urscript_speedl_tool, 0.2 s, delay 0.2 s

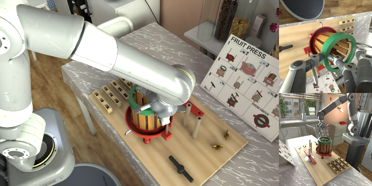R 28 671 493, -16 90 40, -35 -43 83, 10, tips 0 -18 174, 30 95 177, 0 15 178, -30 95 176. Camera 899, -4 76 65, 100 5 0

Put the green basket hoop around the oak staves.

speedl(in_tool([0.004, -0.033, 0.061, 0.00, 0.00, 0.00]), a=5)
rq_move(255)
set_thumb([0.000, 0.000, 0.000])
set_index([0.000, 0.000, 0.000])
set_middle([0.000, 0.000, 0.000])
set_ring([0.000, 0.000, 0.000])
